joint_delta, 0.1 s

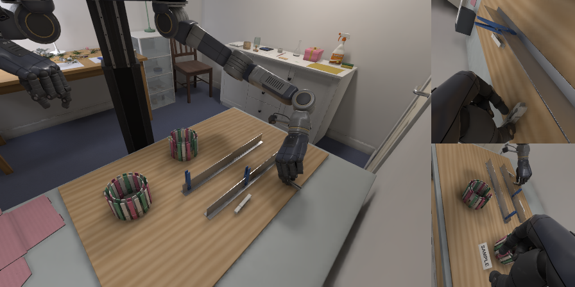R joints 68 93 -73 110 115 -71 -26, 404 -168 250, 0 0 -100, 36 93 0, 14, tips 15 26 124, 15 68 125, 7 44 74, -10 41 66, -21 39 59. L joints 42 67 -64 29 102 -61 -112, 678 382 26, 44 10 -89, -31 95 -4, 5, tips 15 -32 123, 16 -61 124, 7 -43 73, -10 -40 65, -21 -39 58. Torso joints 603. Base. Camera 942 -14 473, -70 36 -61, 42 90 4

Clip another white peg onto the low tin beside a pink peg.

R499500500499500500500501t500501500i499500500m500500500r500500499l500500500 L494497504488501502489503t500503500i500497501m500500502r500500501l500500501 B500500500
